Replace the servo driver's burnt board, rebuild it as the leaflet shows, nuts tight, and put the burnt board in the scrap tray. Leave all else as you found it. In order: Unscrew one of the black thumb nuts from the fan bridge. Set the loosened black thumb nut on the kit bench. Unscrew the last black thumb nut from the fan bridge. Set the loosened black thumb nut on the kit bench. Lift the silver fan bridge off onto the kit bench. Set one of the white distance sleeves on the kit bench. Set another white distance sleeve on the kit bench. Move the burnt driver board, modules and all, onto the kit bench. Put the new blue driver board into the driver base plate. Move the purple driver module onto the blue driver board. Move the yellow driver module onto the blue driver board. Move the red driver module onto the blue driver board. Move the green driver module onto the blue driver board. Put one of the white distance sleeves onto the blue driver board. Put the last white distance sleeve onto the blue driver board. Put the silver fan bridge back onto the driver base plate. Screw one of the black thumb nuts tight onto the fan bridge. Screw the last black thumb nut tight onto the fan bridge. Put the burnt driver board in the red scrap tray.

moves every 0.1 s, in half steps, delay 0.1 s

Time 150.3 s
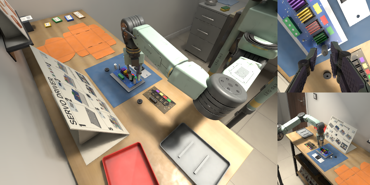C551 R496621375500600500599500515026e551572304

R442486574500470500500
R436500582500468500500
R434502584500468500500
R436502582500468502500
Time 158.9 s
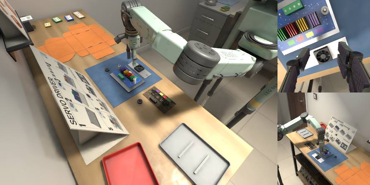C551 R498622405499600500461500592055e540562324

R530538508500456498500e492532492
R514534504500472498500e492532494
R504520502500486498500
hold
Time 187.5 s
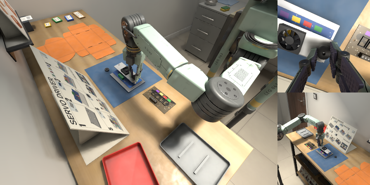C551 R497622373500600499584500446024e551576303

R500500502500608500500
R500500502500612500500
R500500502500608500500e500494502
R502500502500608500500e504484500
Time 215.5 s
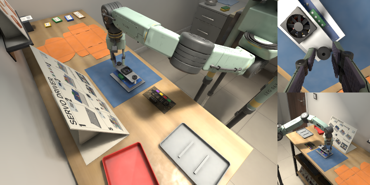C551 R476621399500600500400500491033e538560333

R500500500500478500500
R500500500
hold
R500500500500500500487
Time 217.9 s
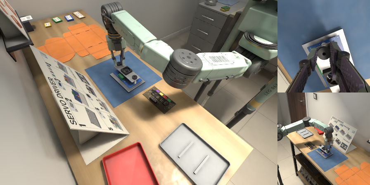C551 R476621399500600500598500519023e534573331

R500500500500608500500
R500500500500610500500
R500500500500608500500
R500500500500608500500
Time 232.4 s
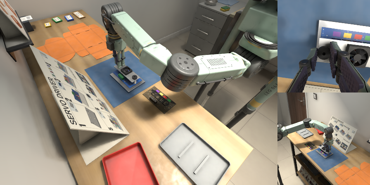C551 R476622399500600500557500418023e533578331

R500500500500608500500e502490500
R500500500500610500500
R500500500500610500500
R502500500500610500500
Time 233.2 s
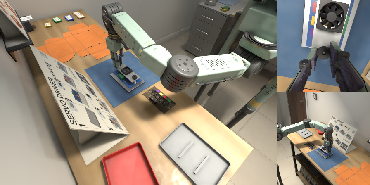C551 R476622399499600500435500424023e533578331

R500500500500500500500
R500500500500500500510
R500500500500498500500
R500500500500488500500
R500500500500454500500
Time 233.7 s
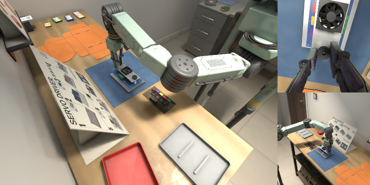C551 R476622399499600500437500423030e533578331

R500500500500418500500
R500500500500402500500
R500500500500396500500
R500500500500394500500
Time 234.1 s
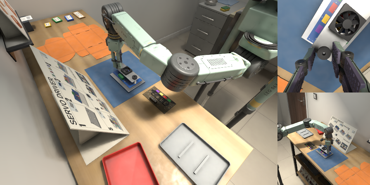C551 R476622399500600500483499401033e533577331

R500500500500394500500
R500500500502394500500
R500500498502392500500
R500498498500394500500
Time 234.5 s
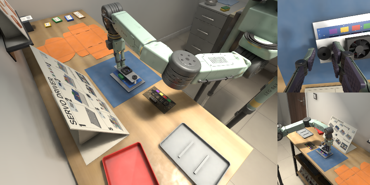C551 R476622399500600500560500420033e533575331

R500498500500394500500
R500500502500394500500
R498500500500392500500
R500500500500394500500
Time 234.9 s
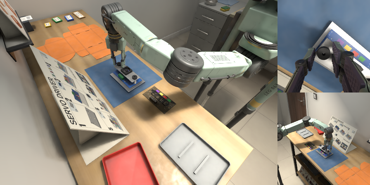C551 R476622399500600500599500488033e534572331

R500500498500392500500
R500500498500394500500
R500500500500396500500
R500500500500394500500
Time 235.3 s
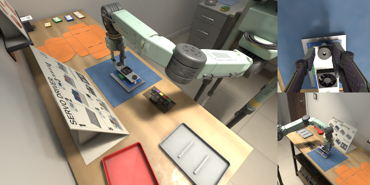C551 R476622399500600500571500571033e535567331

R500498502500394500500
R502500500500396500500
R502500500500402500500
R500500498500440500500
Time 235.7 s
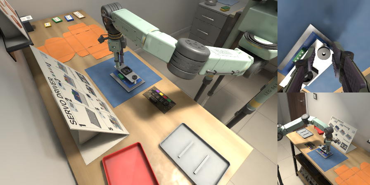C551 R476622399500600500499500600033e537563332

R500500500500480500500
hold
hold
R500500500500502500481
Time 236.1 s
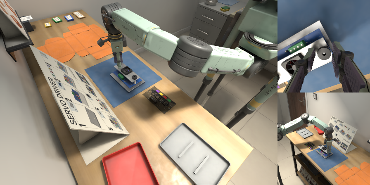C551 R476622399500600500481500598033e537562332

R500500500500510500500
R500500500500544500500
R500500500500580500500
R500500500500596500500
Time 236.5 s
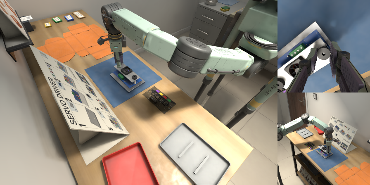C551 R476622399500600500513500599024e536564331

R500500500500600500500
R500500500500604500500
R500500500500604500500
R498500500500604500500
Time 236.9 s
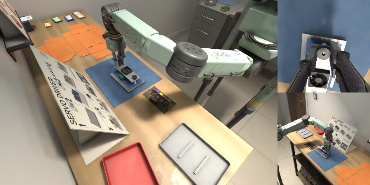C551 R476622399500600500572500570023e535567331

R498500500500604500500
R498500500500604500500
R498500500500604500500
R500500500500602500500
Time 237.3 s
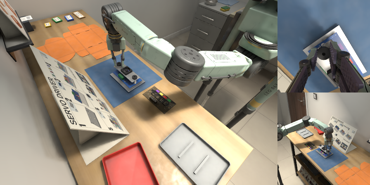C551 R476622399500600500599500490023e534571330

R500500500500604500500
R500500500500604500500
R500500500500598500500
R500500500500576500500
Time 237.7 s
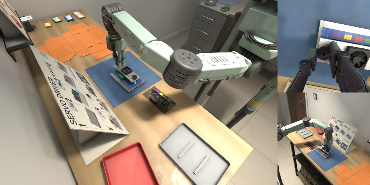C551 R476622399500600500571500430023e534574330

R500500500500554500500
R500500500500542500500
R500500500500538500500
R500500500500524500500
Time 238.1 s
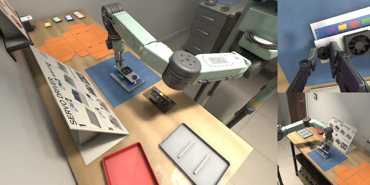C551 R476622399500600500539500408023e533575330

R500500500500496500500
R500500500500490500500
hold
hold
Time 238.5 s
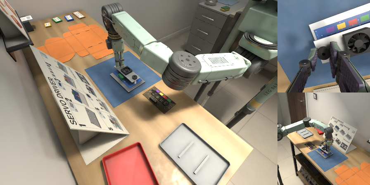C551 R476622399500600500536500407023e533575330

hold
R500500500500498500513
hold
hold
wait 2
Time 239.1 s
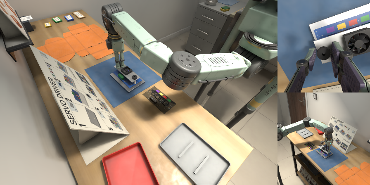C551 R476622399500600500537500407036e533575330

hold
R500490500
R502478498500496500500
R516460482500478500500
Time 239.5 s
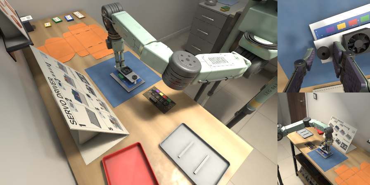C551 R476621399500600500537500407036e533575330

R534450462500458500500
R554464440500440500500
R566488424500432500500
R570500416500428498500
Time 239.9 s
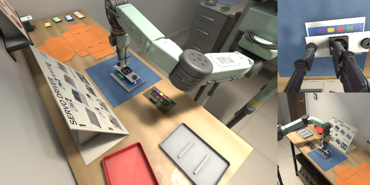C551 R483613391499600500562500421036e539569322

R572502416502426498500
R572500418500428498500
R576500416500426498500
R574500418500428498500
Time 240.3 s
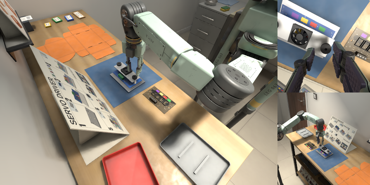C551 R500613371499600500596501472036e559565299

R574502414500426498500
R572510418500426498500
R564522426500430498500
R542550450500432498500
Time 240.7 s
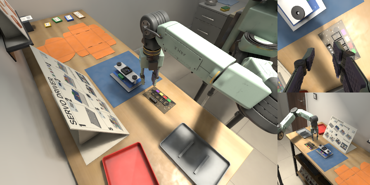C551 R516614353499600500596501527036e581563287

R518572478500440498500
R504568496500456498500
R500548500500472500500
R502524500500486500500
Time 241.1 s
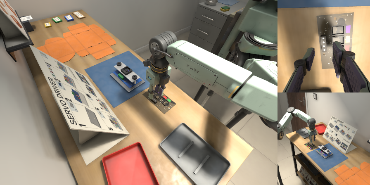C551 R520628348500600500579500562036e584565285

hold
R500500500
hold
R500502500500500500490
R500514500
R500526500
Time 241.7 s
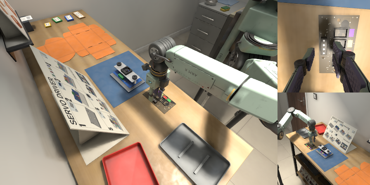C551 R520630348500600500576500565034e584565285

R500530500
R500526500
R500514500
hold
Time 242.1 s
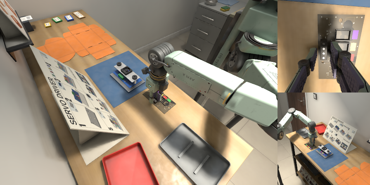C551 R520636348500600500576500565026e584568284

hold
hold
R500500500500500500482
hold
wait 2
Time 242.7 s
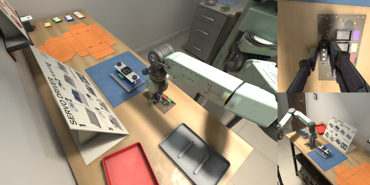C551 R520636348500600500576500565021e584568284

hold
hold
hold
R500500500500500500492
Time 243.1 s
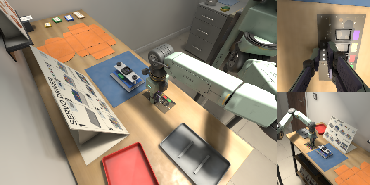C551 R520636348500600500576500565013e584568284

hold
hold
hold
hold
R500478500
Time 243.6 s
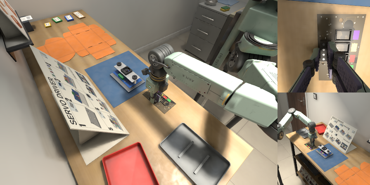C551 R520636348500600500576500565013e584568284

R500454500
R500428500500502500500
R498412498500504500500
R494408486500506498500
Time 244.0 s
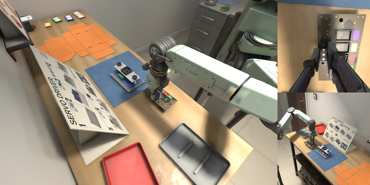C551 R520627348499600500577501564013e585564285

R488414468500508498500
R478446438500508500500
R468480412500506500500
R462498398500506500500
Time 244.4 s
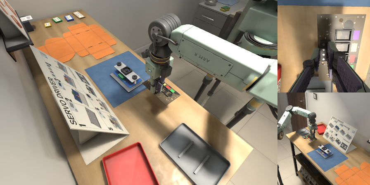C551 R517609339500600500580500560013e590560285

R462502398500506500500
R464502400498506500500
R462500396498508500500
R462502396498508502500
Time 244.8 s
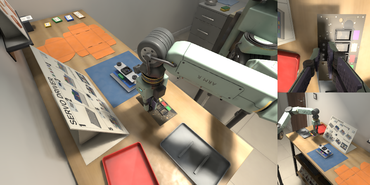C551 R510609319500600501583499556013e591564283

R462502398498506502500
R462500396498506500500
R462502396498508500500
R462502400498508502500
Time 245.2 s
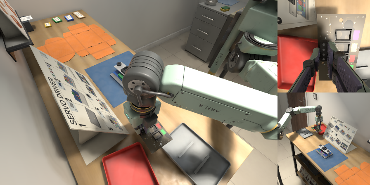C551 R501609293501600501586499551013e588568283

R462502400498506502500
R462502398498506502500
R464512402496508500500
R474546432496508500500
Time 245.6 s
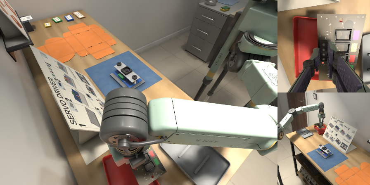C551 R494610274500600502588499547013e581569285

R484580460496506502500
R492594482498506502500
R498590496498506500500
R498568502
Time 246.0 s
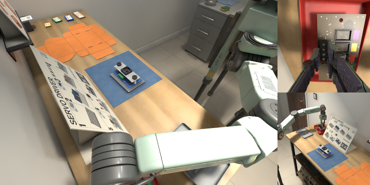C551 R490627264500600500591500542013e577579284

R500546502500502500500
R500524502
R500508500
hold
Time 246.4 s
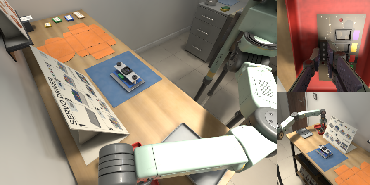C551 R490635264500600500591500541013e578582283

hold
hold
R500502500500500500513
hold
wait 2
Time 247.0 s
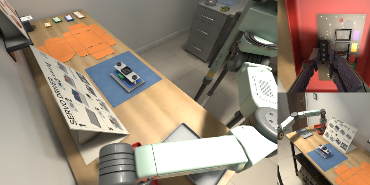C551 R490635264500600500591500541022e578582283

hold
R500500500
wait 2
R500482500500500500540
R500462500500500500540
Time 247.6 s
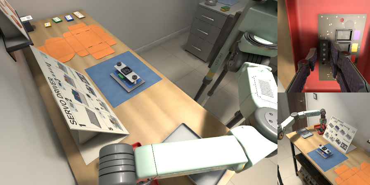C551 R490635264500600500591500541026e578582283

R500440500500500500540
R500426500500500500540
R500416500500500500540
R500412502500500500540
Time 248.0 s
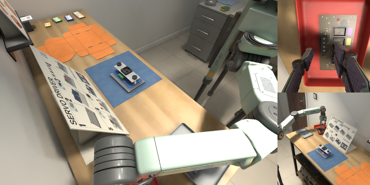C551 R490623264500600500591500541046e577576285

R500414500500500500535
R500426500
R500446500
R500464500
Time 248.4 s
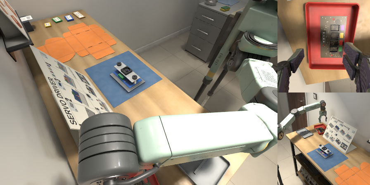C551 R490605264500600500591500541081e574567289

R498480500
hold
hold
hold
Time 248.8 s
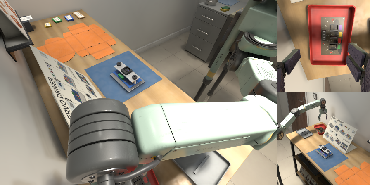C551 R490600264500600500591500541089e572565290

hold
R502500498
hold
hold
hold
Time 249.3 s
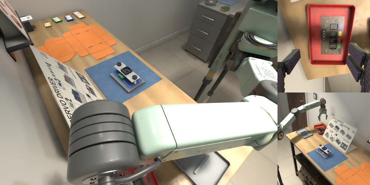C551 R490600264500600500591500541089e572565290

hold
hold
hold
hold
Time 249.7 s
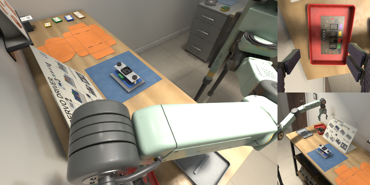C551 R490600264500600500591500541089e572565290

hold
hold
hold
hold
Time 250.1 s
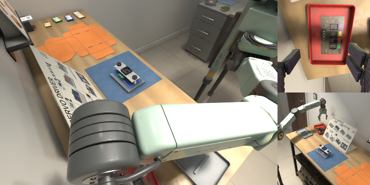C551 R490600264500600500591500541089e572565290

done
